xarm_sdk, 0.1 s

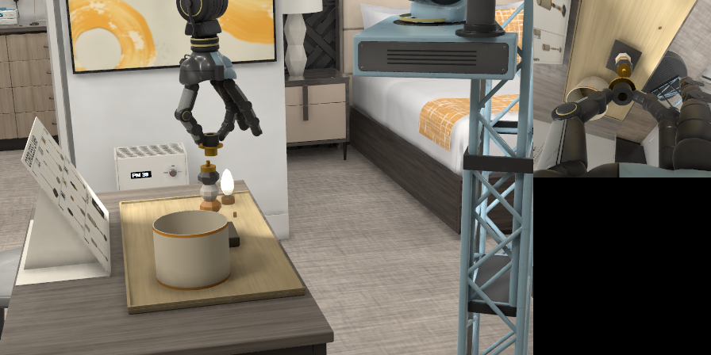R 498 192 268, -1 0 -100, -63 -78 0, 28, tips 0 -27 175, 30 101 174, 0 25 177, -30 98 175. Camera -218 1822 683, 33 -90 -28, -94 -33 -3
arm.set_servo_cartesian([498.3, 191.6, 268.2, 179.8, 0.2, -38.9])
arm.set_gripper_position(159)
arm.move_thumb(0.0, -26.6, 175.1)
arm.move_index(30.3, 101.5, 173.8)
arm.move_middle(0.0, 25.1, 177.4)
arm.move_ring(-30.3, 98.1, 175.5)

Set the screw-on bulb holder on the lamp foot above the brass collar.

arm.set_servo_cartesian([501.0, 188.2, 268.0, 179.3, 0.1, -38.9])
arm.set_gripper_position(76)
arm.move_thumb(0.0, -8.9, 169.2)
arm.move_index(30.3, 101.1, 174.0)
arm.move_middle(0.0, -2.3, 167.1)
arm.move_ring(-30.3, 98.0, 175.5)
